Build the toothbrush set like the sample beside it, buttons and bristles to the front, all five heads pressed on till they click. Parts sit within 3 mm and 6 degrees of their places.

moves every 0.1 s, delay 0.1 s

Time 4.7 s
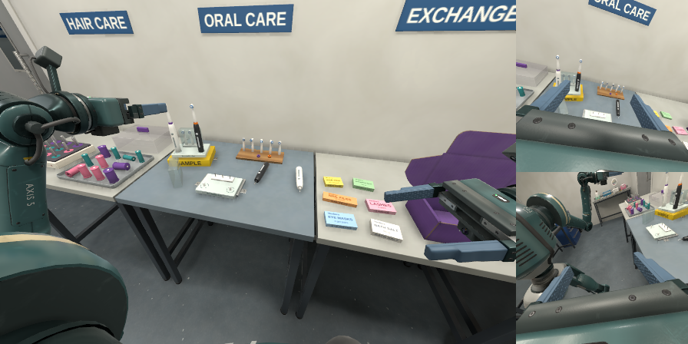C535 R558555298404528510513510599110e616582231 L431529363527520594596495473110e396586284 E523535

hold
B501500503
B505501510
B511503520
B517505531
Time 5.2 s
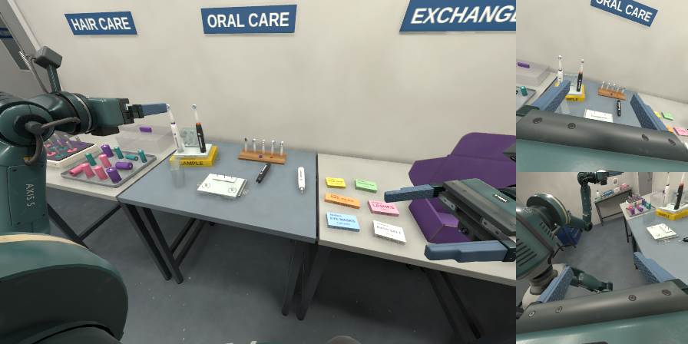C535 R559555298404528510513510599110e616582232 L431529363527520594596496473110e396586285 E523535

B522506540
B526507549
B530509557
B533510564
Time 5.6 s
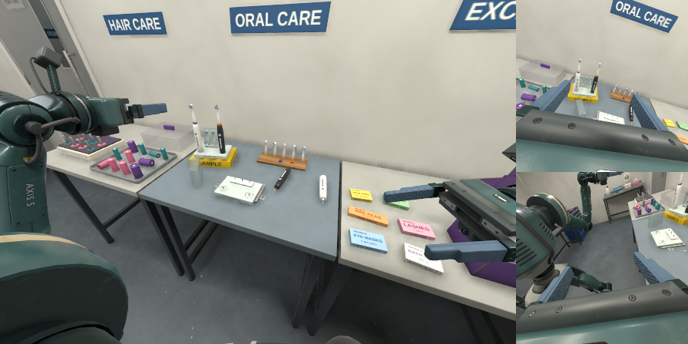C535 R558555298404528510513510599110e616582232 L431529363527520594596496473110e396586285 E523535

B537511570
B539512575
B541513578
B542514580
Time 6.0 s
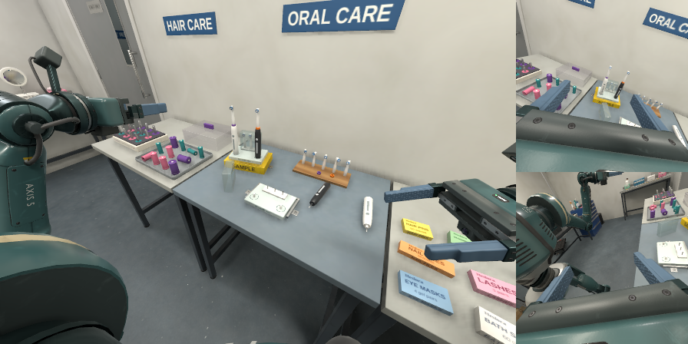C535 R558555298404528510513511599110e616582226 L431529363527520594596496473110e397586285 E523535

B542514581
B542514581
B541513579
B539512576
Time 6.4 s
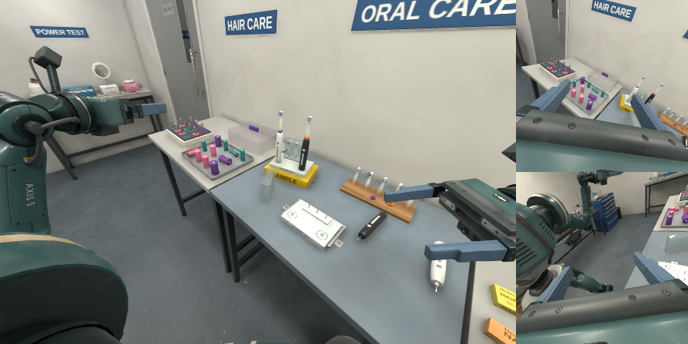C535 R558555298404528509513511599110e616582225 L431529363527520594596496473110e397586285 E523535

B537511571
B534511565
B531510558
B526508551
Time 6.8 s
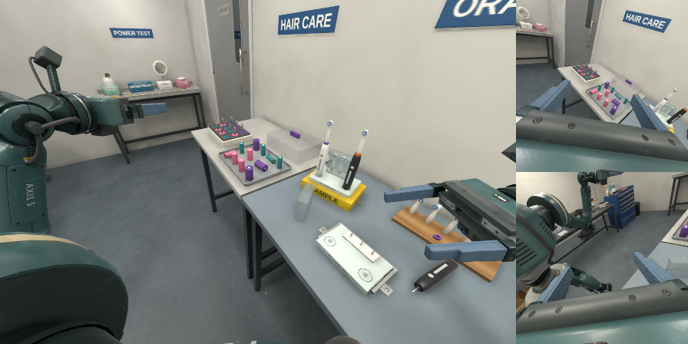C535 R558555298404528509513511599110e616582231 L431530363527520594596495473110e396586284 E523535

B522506542
B517504533
B512503523
B507502513
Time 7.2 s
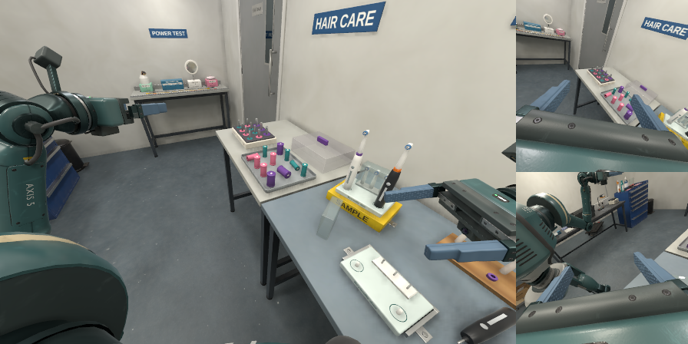C535 R558555298404528509513511599110e616582231 L431530363527520594596495473110e396586284 E523535

hold
hold
hold
hold
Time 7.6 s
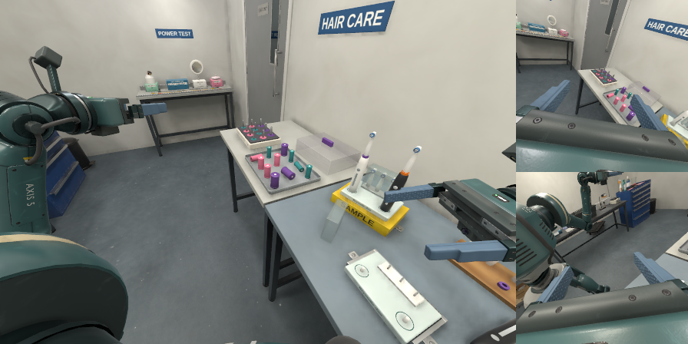C535 R558555298404528510513511599110e616582231 L431529363527520594596496473110e396586284 E523535

hold
E499500
E483499
E456499
E426498
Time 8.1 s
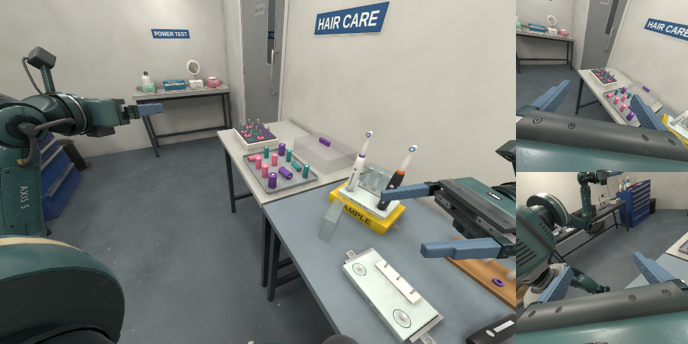C535 R554555302404528504507511599110e615582238 L422529358521520596598496479110e393586278 E519535

E410497
E416497
E442498
hold
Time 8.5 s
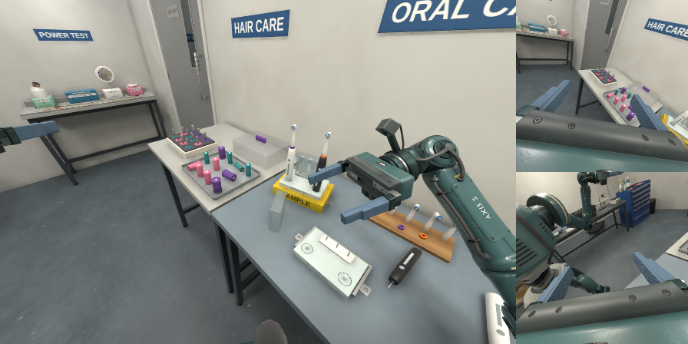C534 R525555315408528471473511596110e605582277 L382530324487520597599496514110e382586238 E499534

hold
hold
hold
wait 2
R506500502499502498460
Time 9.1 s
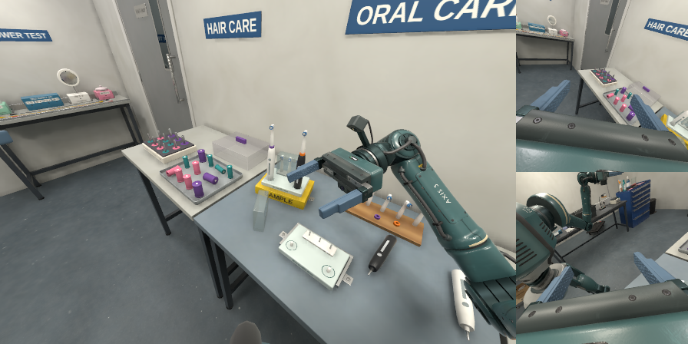C534 R521555316410528467469511594110e602582281 L378530319483520597598496518110e381586233 E497534

R512501506498504495460
R521506510497506491460
R528512513495508488460
R533515515495511486460
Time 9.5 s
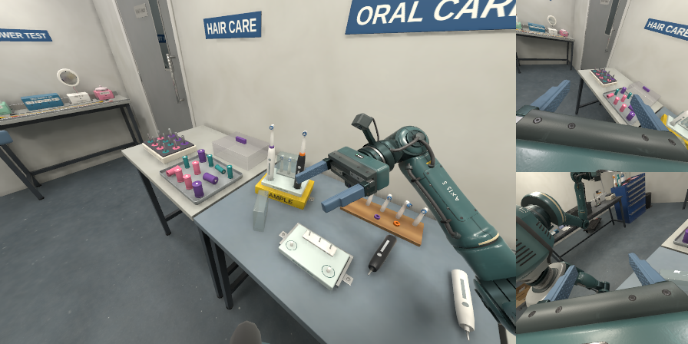C534 R528557320411535472477517596084e608578279 L378530319483520597598495518110e381586233 E497534

R535516516495512486460
R536516516495512486460
R536516516495512486467
R536515517495513486500
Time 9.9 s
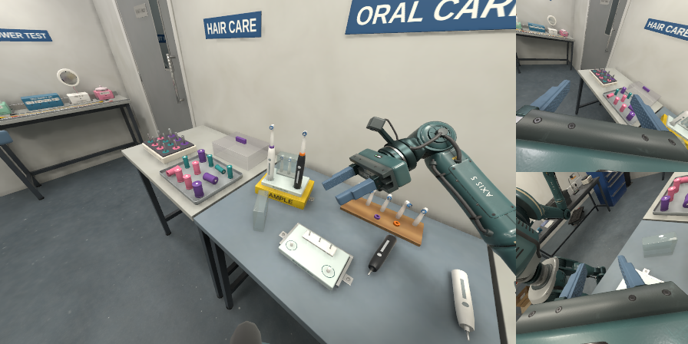C534 R543564326416551484498527596048e616571274 L378530319483520597598496518110e381586233 E497534

R536515517495514487500
R536515516496515488500
R536516516496515488500
R536516516497515488500
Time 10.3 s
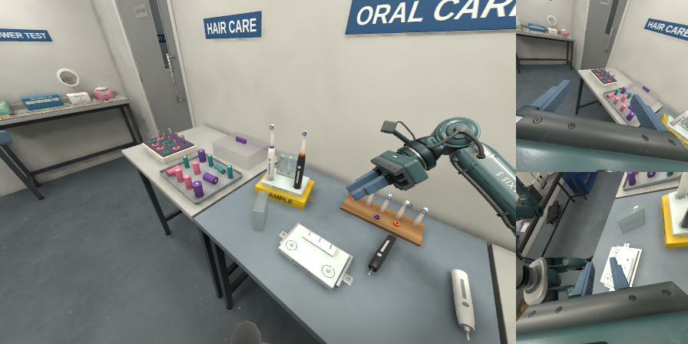C534 R559570333425566497524531592028e621566270 L378530319483520597598495518110e381586233 E497534

R536515517497515489500
R537514516497516489500
R537514516498516489500
R537514516499516490500
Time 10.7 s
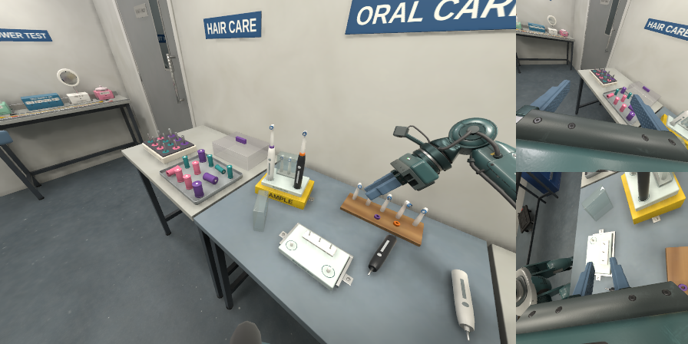C534 R574577340438578509549529582028e624562267 L378530319483520597598495518110e381586233 E497534

R537515517499517491500
R537514517499517491500
R537514516500517491500
R537513516501518491500
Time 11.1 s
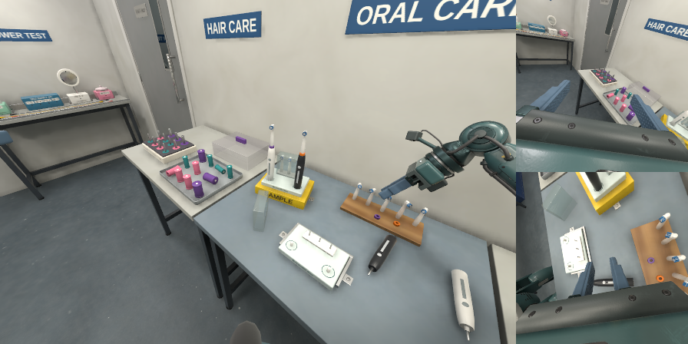C534 R590583348453585522571522567028e626559265 L378530319483520597598496518110e381586233 E497534

R537514516501518492500
R537513516501518493500
R538513516502518493500
R538513516503518493500
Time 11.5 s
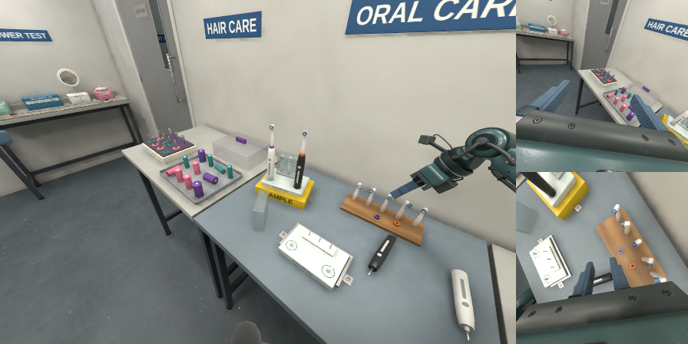C534 R606589354470589533588513545028e627558264 L378530319483520597598496518110e381586233 E497534

R537513516503517493500
R535514515503517494500
R531515513504515495500
R520517508503510496500
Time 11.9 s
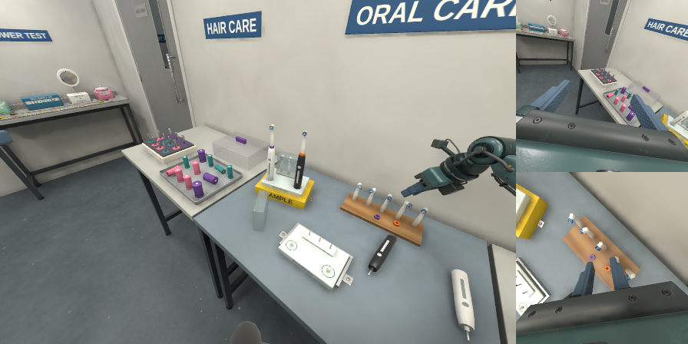C534 R622594361488590543598503522028e626559264 L378530319483520597598496518110e381586233 E497534

R508517503
R502511501
R500504500500500500500
hold
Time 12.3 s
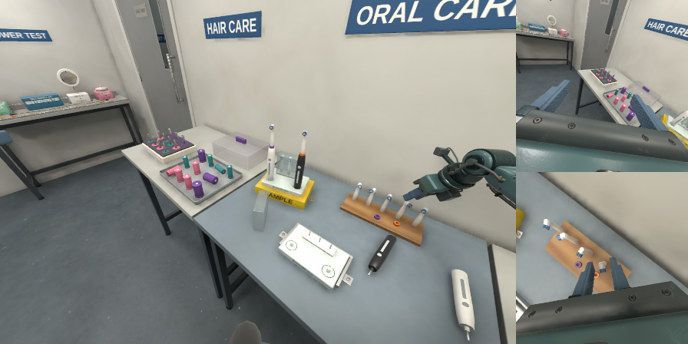C534 R626600363493589545599500516028e626560264 L378530319483520597598496518110e381586233 E497534

R500500500
hold
R499501500
R498506501
R497513502500499500500
R497521504
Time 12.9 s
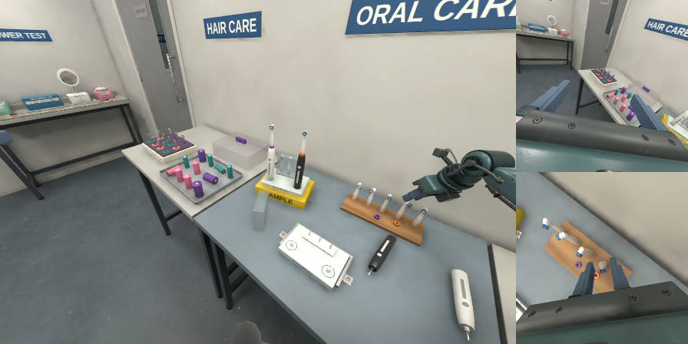C534 R625602363493589545599500516028e626562264 L378530319483520597598495518110e381586233 E497534

R498527505
R499526505
R499521504
R499515503
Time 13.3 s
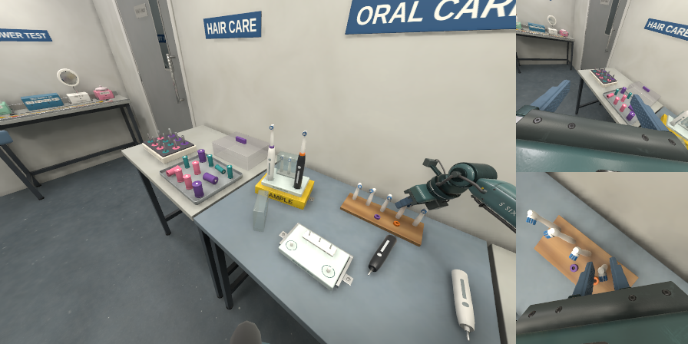C534 R625612365492589545599500517028e623566266 L378530319483520597598496518110e381586233 E497534

R499512502
hold
R500502500
hold
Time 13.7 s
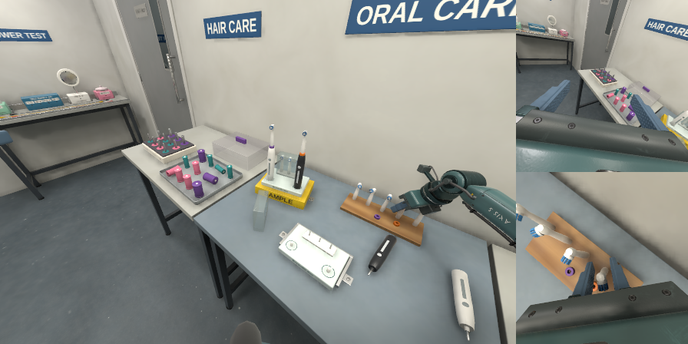C534 R624616366492589545599500517028e623567266 L378530319483520597598496518110e381586233 E497534

hold
R501500500500500500471
hold
hold
hold
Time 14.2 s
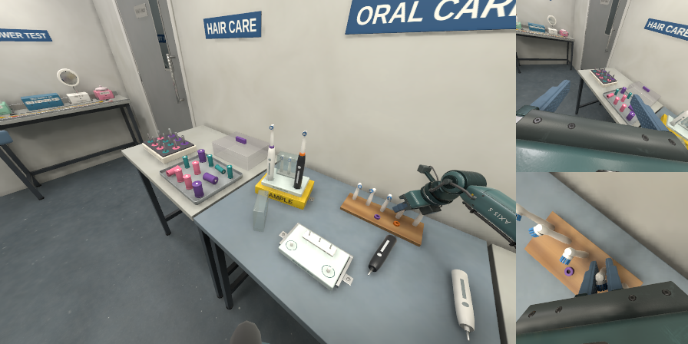C534 R625616365492589545599500517012e623567266 L378530319483520597598496518110e381586233 E497534

hold
hold
R500495500
R500486500
R500476500499502500500
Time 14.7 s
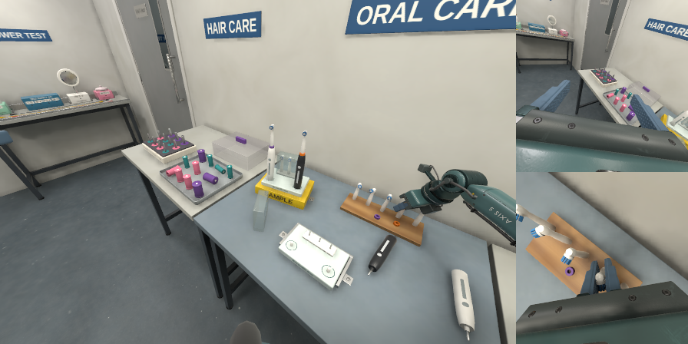C534 R625614365493589545599500517012e623566266 L378530319483520597598496518110e381586233 E497534

R500469500499506500500
R495472498498511500500
R485480495498516500500
R471488492498517500500
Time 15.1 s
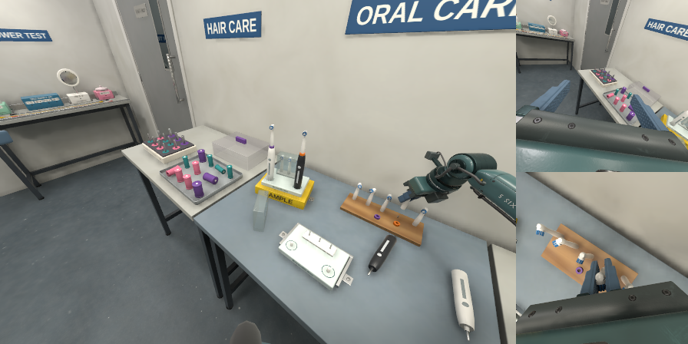C534 R622603364499590543600500501012e624562266 L378530319483520597598496518110e381586233 E497534

R458495488499516500500e498506499
R450498486499515501500
R447499486499514501500
R447500486499513500500
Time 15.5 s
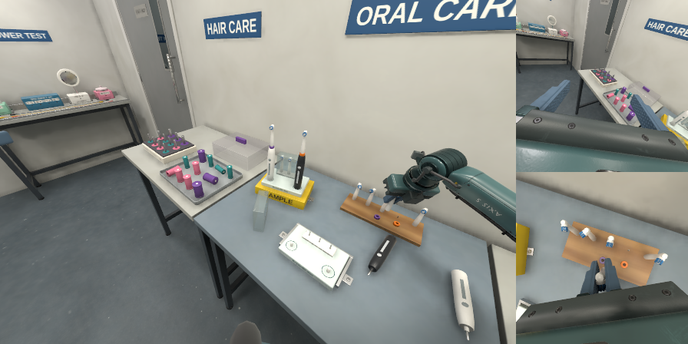C534 R602601359509591541598500479012e622566267 L378530319483520597598496518110e381586233 E497534

R447500486500513500500
R448499485500513500500
R447499485500513500500
R447499486501513500500e475512526
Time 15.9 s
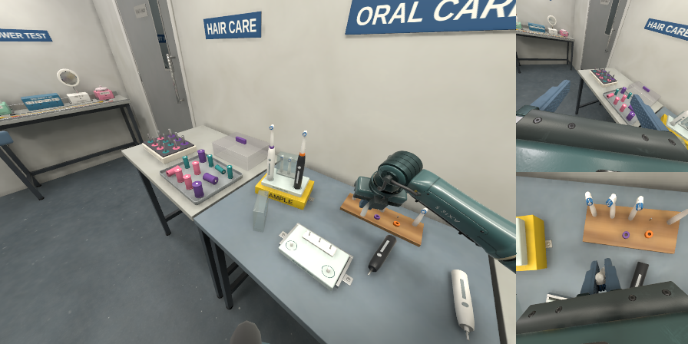C534 R579601352517591539592499461012e615572275 L378530319483520597598496518110e381586233 E497534

R447499486501513500500e476502529
R448497485501513500500e475494532
R448497485501513500500e473489534
R450499486501513500500e470488533
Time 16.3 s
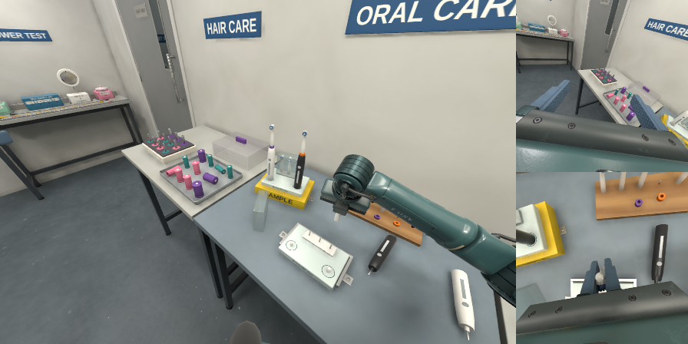C534 R556600346525590537583500444012e604571288 L378530319483520597598496518110e381586233 E497534

R455502487501512500500e469490529
R467508491501508500500e477492520
R484514495500504500500e490494509
R495514499e499496502
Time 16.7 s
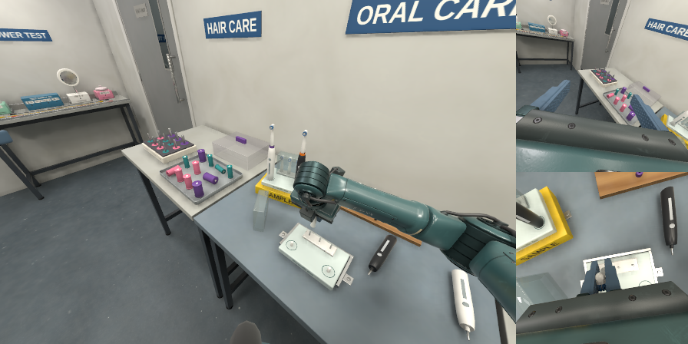C534 R542603342530589534575500434012e595567297 L378530319483520597598495518110e381586233 E497534

R500508500e502498500
hold
hold
hold
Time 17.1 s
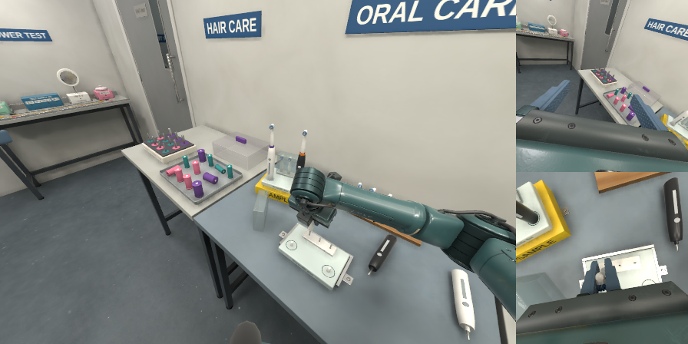C534 R542605342530589534575500434012e595566297 L378530319483520597598495518110e381586233 E497534

R501503500
R502507501e502496500
R501508501e504494500
R500507500e502495501
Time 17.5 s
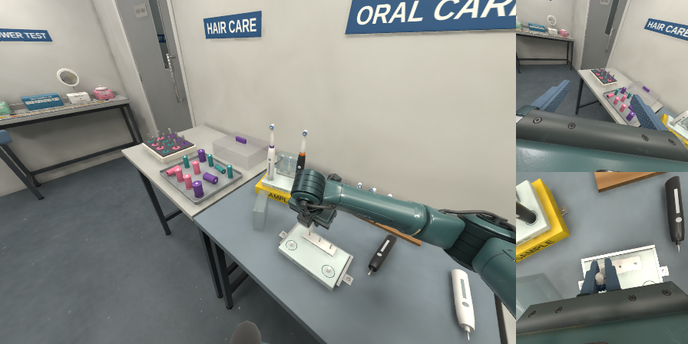C534 R543607342530589534575500434012e596565297 L378530319483520597598496518110e381586233 E497534

R500508500e500497501
R500507500e501496501
R500505500
hold
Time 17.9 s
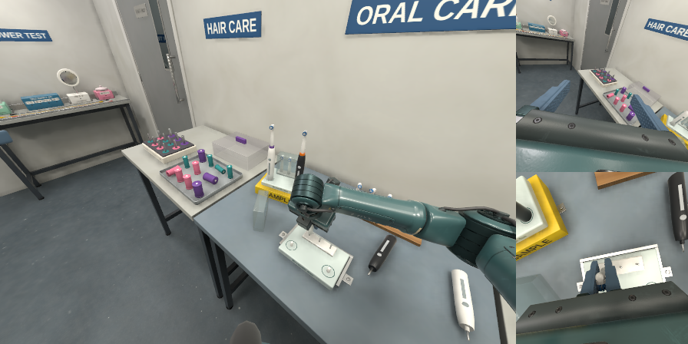C534 R543609343530589534575500434012e596564297 L378530319483520597598496518110e381586233 E497534

hold
R500506500
R500509500
R500511500
R500510500
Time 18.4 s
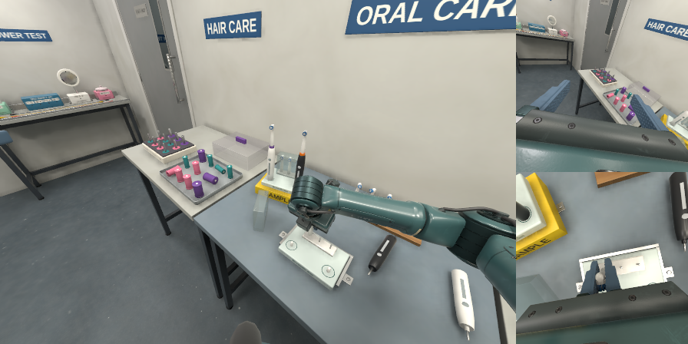C534 R543611343530589534575500434012e596565297 L378530319483520597598495518110e381586233 E497534

R500513500
R500515500
hold
hold
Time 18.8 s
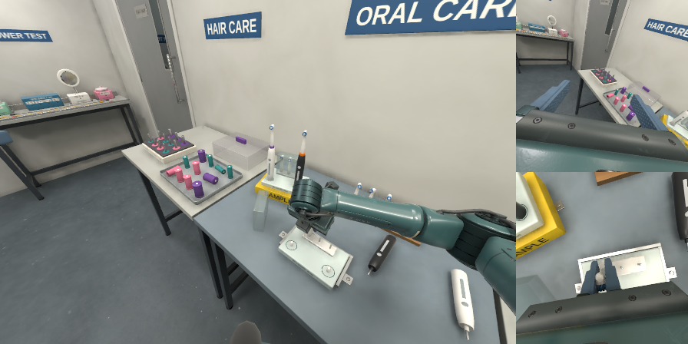C534 R543612343530589535575500434011e596565297 L378530319483519597598495518110e381586234 E497534

R500508500
R500504500
R500501500
R500498500
hold
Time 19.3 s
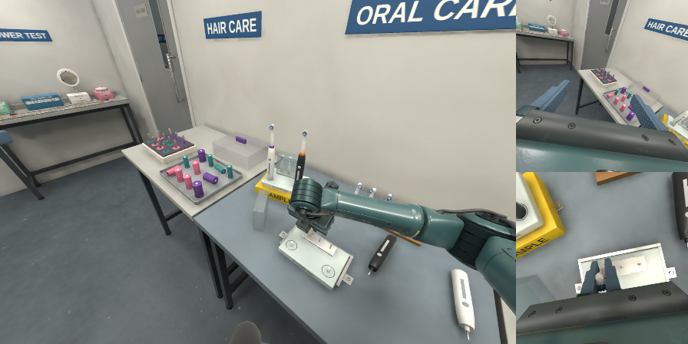C534 R543612342530589534575500434011e596565297 L378530319483520597598496518110e381586233 E497534

hold
R500498500500500500510
hold
hold
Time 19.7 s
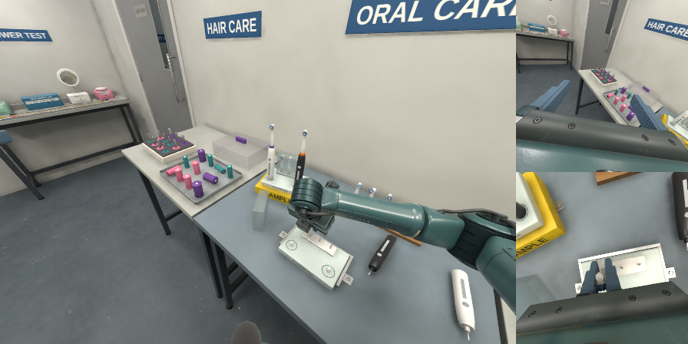C534 R543612342530589534575500434017e596565297 L378530319483520597598496518110e381586233 E497534

hold
R500495500e501494502
R500486500e503485504
R501475501e503478506
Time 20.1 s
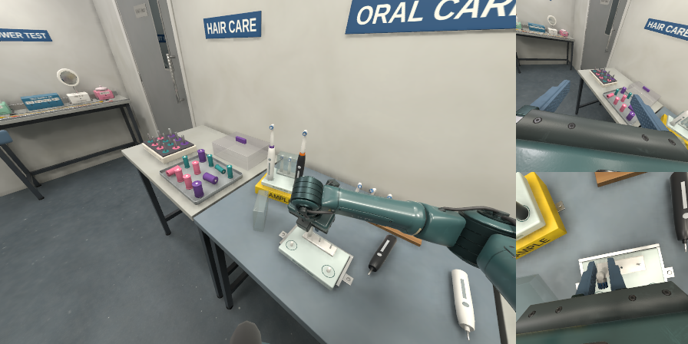C534 R543609342530589534575500434021e596562298 L378530319483520597598495518110e381586233 E497534

R504465502500501500500e503469507
R515467508500504500500e508472502
R531479517499509500500
R544492525499512501500
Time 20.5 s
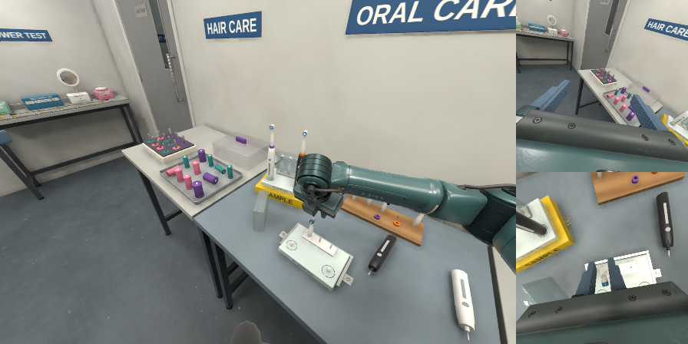C534 R549597346532589532571500429021e600552299 L378530319483520597598495518110e381586233 E497534

R548497528499513501500
R549498528500513500500
R548499528500513500500
R549499528500513500500
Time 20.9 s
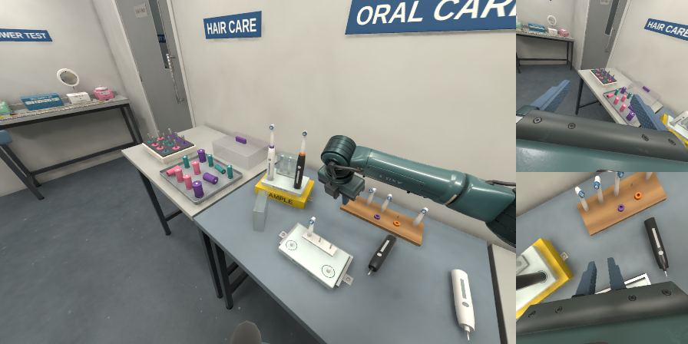C534 R568596357536590525558500418021e605550295 L378530319483520597598495518110e381586233 E497534

R548499528501513500500
R548499528501513499500
R548498528501513499500
R547499527501512499500
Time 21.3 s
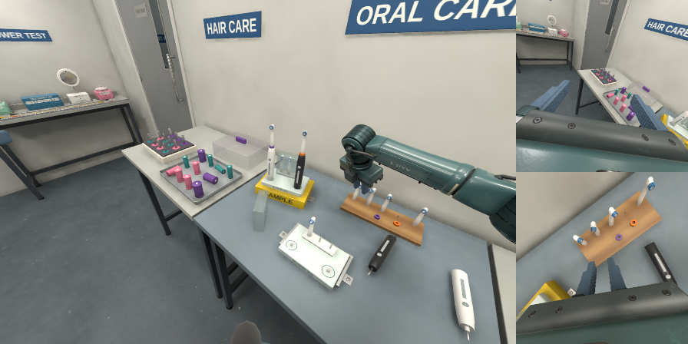C534 R591595370541590517538500408021e605549296 L378530319483520597598495518110e381586233 E497534

R544501526501511499500
R533506520501509499500
R517513511500505499500
R505514504
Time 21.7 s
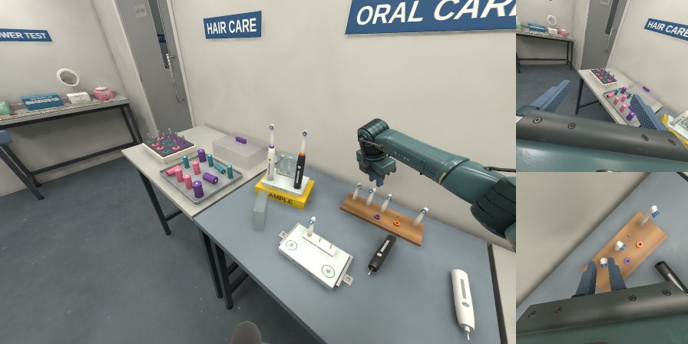C534 R605598378543590511526500403021e599548299 L378530319483520597598496518110e381586233 E497534

hold
R499502500
hold
hold
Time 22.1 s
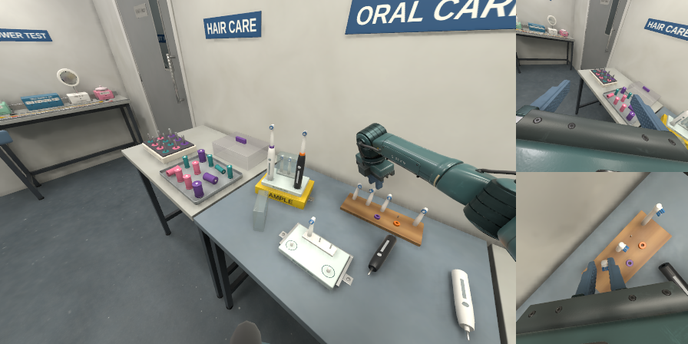C534 R605600378544589511526500403021e599549299 L378530319483520597598496518110e381586233 E497534

hold
R502506500501501500506
R504514500
R505523500
R506528501
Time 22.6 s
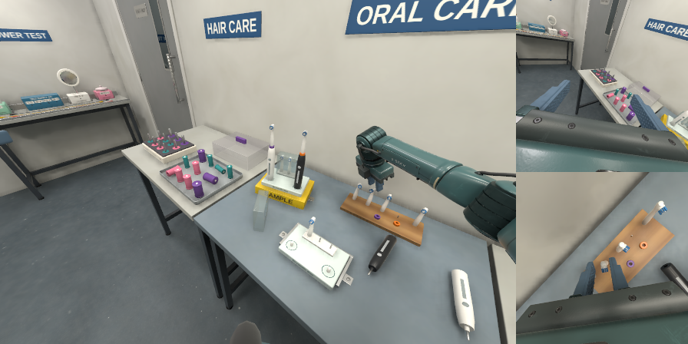C534 R607604378544589512525500403027e599552299 L378530319483520597598496518110e381586233 E497534

R505527501
R504522501
R503516501
R502512501
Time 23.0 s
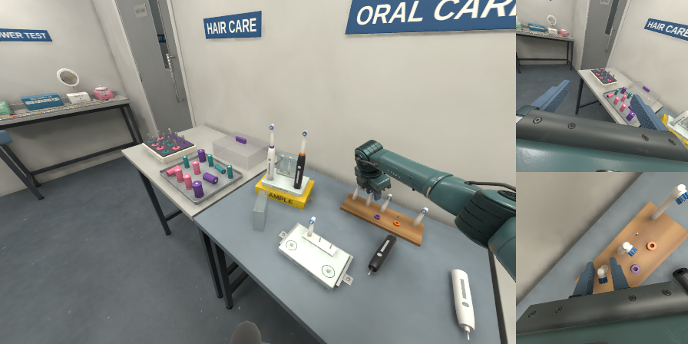C534 R609614379544589512525500403027e597556299 L378530319483520597598496518110e381586233 E497534

R501507501
hold
hold
hold
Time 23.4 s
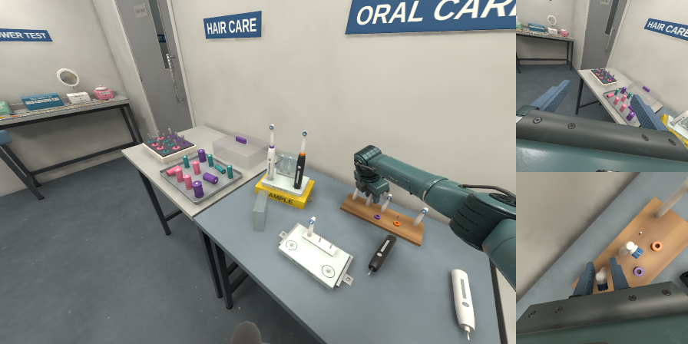C534 R609617379544589512525500403027e596556300 L378530319483520597598496518110e381586233 E497534

R500500500500500500472
hold
hold
hold
hold
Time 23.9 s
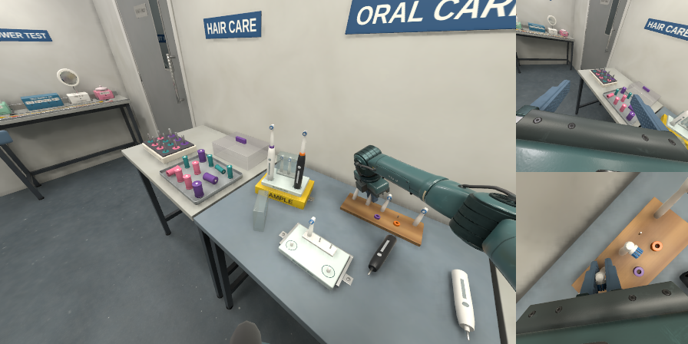C534 R609617379544589512525500403012e596556300 L378530319483520597598496518110e381586233 E497534

hold
R500495500
R500486500
R496478496500499500500
R487475490500497500500
